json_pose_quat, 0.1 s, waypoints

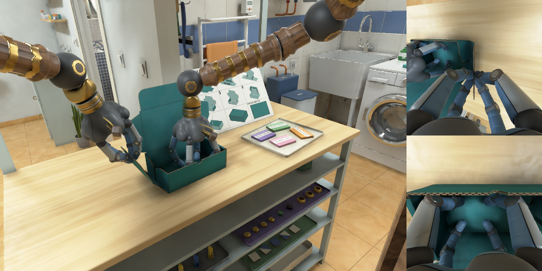R 608 -75 882, 0 1 -100, 68 74 1, 69, tips 0 -44 179, 45 0 178, 1 44 178, -44 0 179. L 606 143 993, 1 -37 -93, -73 63 -26, 3, tips 0 10 178, 12 0 177, 1 -12 178, -10 0 178. Base. Camera -68 329 1377, 75 -49 -44, -57 -82 -4
{"right": {"position": [0.608, -0.075, 0.882], "rotation": [0.002, -0.363, -0.932, -0.004], "gripper": 0.069, "thumb": [0.000, -0.044, 0.179], "index": [0.045, 0.000, 0.178], "middle": [0.001, 0.044, 0.178], "ring": [-0.044, 0.000, 0.179]}, "left": {"position": [0.606, 0.143, 0.993], "rotation": [0.069, 0.395, -0.899, 0.176], "gripper": 0.003, "thumb": [0.000, 0.010, 0.178], "index": [0.012, 0.000, 0.177], "middle": [0.001, -0.012, 0.178], "ring": [-0.010, 0.000, 0.178]}, "base": [0.000, 0.000, 0.000]}

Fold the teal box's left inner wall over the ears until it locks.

{"right": {"position": [0.607, -0.076, 0.877], "rotation": [0.002, -0.364, -0.931, -0.001], "index": [0.044, -0.001, 0.179], "middle": [-0.001, 0.045, 0.179], "ring": [-0.045, -0.001, 0.179]}, "left": {"position": [0.607, 0.129, 1.000], "rotation": [0.057, 0.396, -0.904, 0.148], "gripper": 0.000, "thumb": [0.000, -0.011, 0.163], "index": [-0.013, 0.007, 0.159], "middle": [-0.010, 0.015, 0.159], "ring": [0.023, -0.001, 0.153]}, "base": [0.000, 0.000, 0.001]}
